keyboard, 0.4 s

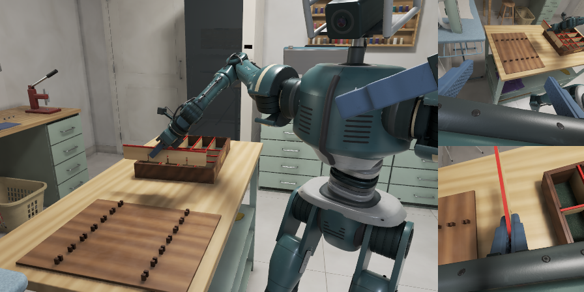R -231 379 1056, -67 73 14, 21 1 98, 3. L 153 51 315, -68 45 57, 64 0 77, 110. Base. Camera 523, 0 31 95, 100 0 0

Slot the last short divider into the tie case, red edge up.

R> d20 f2 w108 x3
